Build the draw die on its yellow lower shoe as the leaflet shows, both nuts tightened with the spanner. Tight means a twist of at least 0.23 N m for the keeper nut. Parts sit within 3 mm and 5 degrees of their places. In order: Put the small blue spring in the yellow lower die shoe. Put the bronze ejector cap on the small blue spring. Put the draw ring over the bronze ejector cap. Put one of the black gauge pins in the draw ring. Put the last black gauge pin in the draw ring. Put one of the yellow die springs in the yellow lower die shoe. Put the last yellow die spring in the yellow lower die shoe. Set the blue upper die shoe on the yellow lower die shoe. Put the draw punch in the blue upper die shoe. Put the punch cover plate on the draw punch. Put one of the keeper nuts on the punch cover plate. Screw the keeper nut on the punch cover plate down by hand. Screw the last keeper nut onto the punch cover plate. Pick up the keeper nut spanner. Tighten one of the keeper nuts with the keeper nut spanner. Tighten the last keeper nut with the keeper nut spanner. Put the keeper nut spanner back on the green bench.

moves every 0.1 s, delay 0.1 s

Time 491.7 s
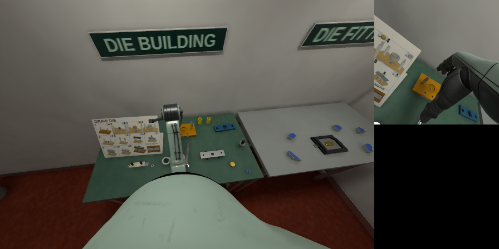C552 R478654370500600500489500599115t519487648i527625649m505626650r484626645e495660282 E494552

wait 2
Ri501500500m501500500r500488501
Ri502500500m502500500r500451492
Ri503500500m502500500r502430465
Rm502500500r503440438
Rr504472445
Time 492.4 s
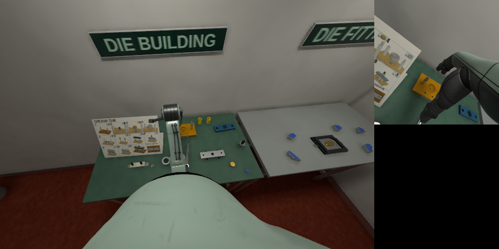C552 R478654370500600500489500599115t519487648i530625649m507626650r484563624e495660282 E494552

hold
Rr500500491
hold
R500503500
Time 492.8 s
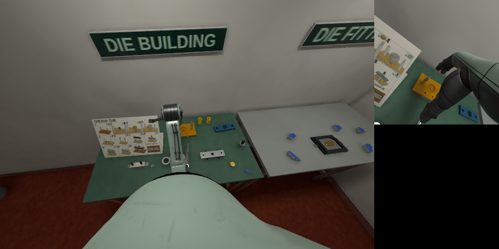C552 R478654370500600500489500599115t519487647i530625649m508626650r487548580e495660282 E494552

R500510500e500509499
R500516500e500517501
R500519500e500520502
R500515501e500517502
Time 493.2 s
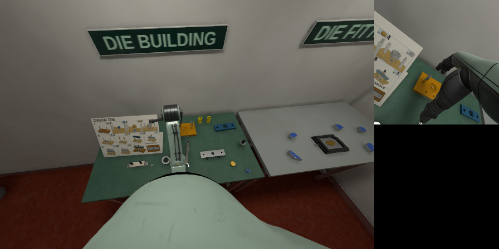C552 R478655370500600500489500599115t519487647i530625649m508626650r487548580e495661282 E494552

R500507500e500509501
hold
hold
hold
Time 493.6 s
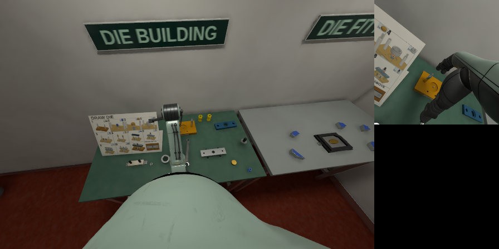C552 R478654370500600500489500599115t519487647i530625649m508626650r487548580e495660282 E494552

R500501500
R501501500t500501500i500497501m500499500
R509503496t500504501i500493501m500496500
R520506491t500507501i500490501m500492500
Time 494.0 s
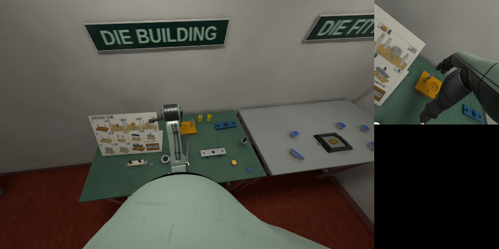C552 R478655369500600500489500599115t520488648i530623650m508625650r487548580e496660281 E494552

R533510486t500510501i500489500m500490500
R543513482t500511500i500490499m500489500
R548515480t500511500i500490500m500489500
R549515480500499500500t500510500i500490500m500489500
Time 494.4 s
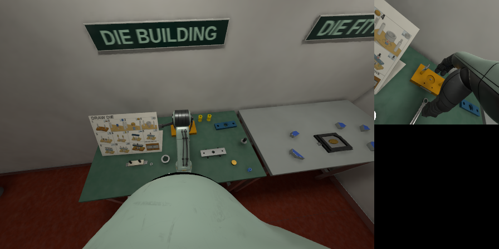C552 R494659363500600500489500599091t520500649i530609650m508613650r487548580e502664271 E494552

R548515480t500510500i500490500m500489500
R548515480t500511500i500489500m500489500
R548516480t500511500i500489500m500489500
R548516480499500499500t500510500i500489500m500489500
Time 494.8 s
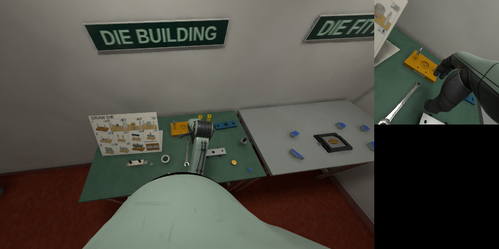C552 R513665355499600501488499599069t520511649i530597650m508600650r487548580e506666263 E494552

R548516480t500510500i500495500m500489500
R548516480t500509500i500495500m500495500
R548516480t500508500i500496500m500495500
R548516480t500503500m500497500
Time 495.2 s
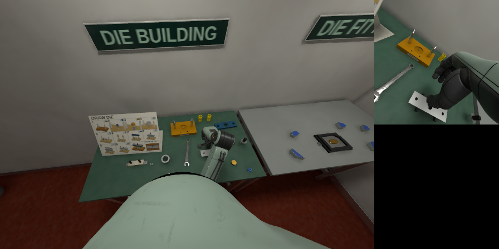C552 R535672346499600500488500599045t520523649i530588650m508588650r487548580e509667257 E494552

R548516480500499499500m500498500
R548516480t500508498i500495499m500495499r500501498
R548516480t499500500i500499500m500499500r500501500
R547517480499500499500t499500500i500501500
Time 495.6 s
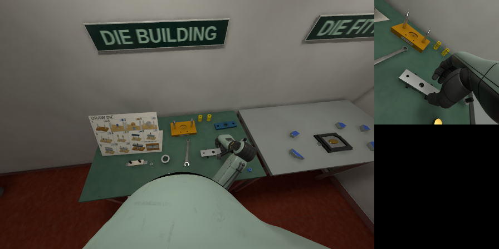C552 R559681336499600501487499599033t520530648i530582650m508583649r487549579e515666255 E494552

R547517480t500497501r500500501
R547517480
R548517481
R548518480
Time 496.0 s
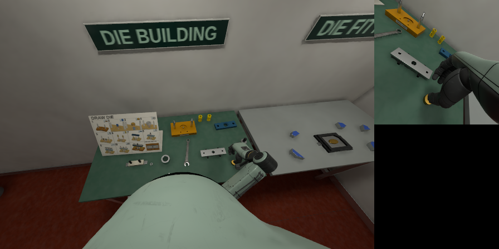C552 R580688327499600501487499599037t519528649i530584650m508584650r487549580e524665256 E494552

R547519480499499499500
R545519481
R536518485
R526517489
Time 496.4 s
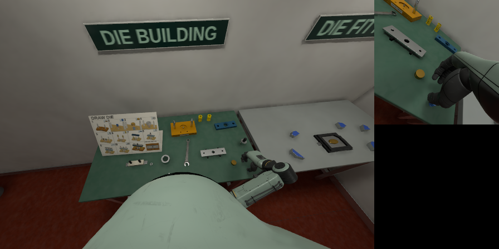C552 R598696319499600500485500599037t519528649i530584650m508584650r487549580e533662256 E494552

R514511494
hold
hold
hold
